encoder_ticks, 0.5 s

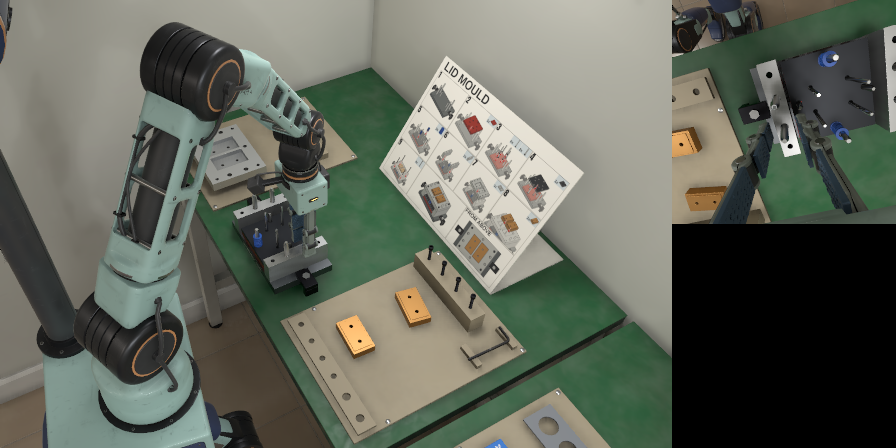R joints -31 24 11 118 -8 38 37, 354 270 83, 1 0 -100, -17 99 0, 33. Torso joints 335. Base. Camera 115 -566 1059, 23 64 -73, 94 -33 1
1698,2327,2171,3389,1962,2481,2466,33,335,0,0,2048

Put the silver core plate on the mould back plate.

1708,2274,2181,3368,1980,2556,2449,34,335,0,0,2048
